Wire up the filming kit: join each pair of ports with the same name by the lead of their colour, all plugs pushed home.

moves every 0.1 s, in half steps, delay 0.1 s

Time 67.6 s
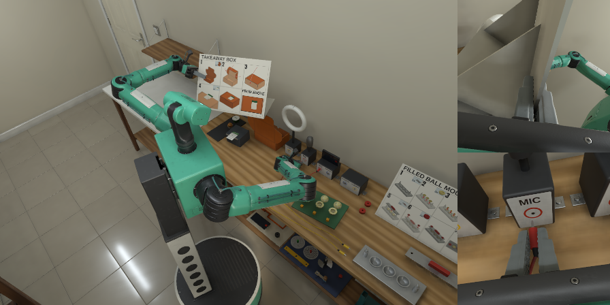C544 R571845573560558555568500427011e552768462 L443724640583524449466450421003e337701596

R508498503
R508498506
R507498507500500500500
R507498505
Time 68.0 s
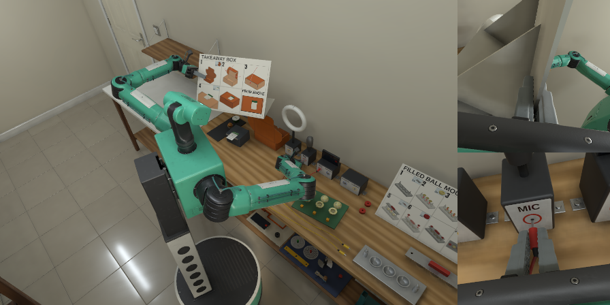C544 R573845574560558555568500427011e551767463 L443724640583524449466450421003e337701596

R508498506
R510500507500500500500
R509500509
R510500510
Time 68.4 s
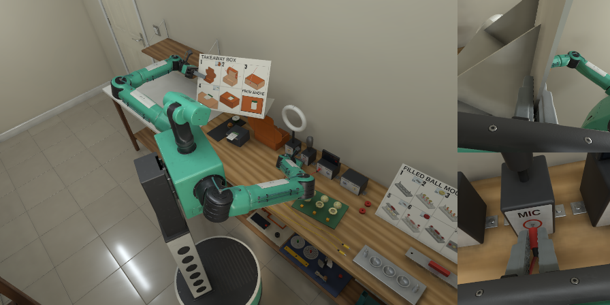C544 R574844575560559555567500426011e551767464 L443724640583524449466450421003e338701596

R510500510
R514500512
R515500513
R515500513
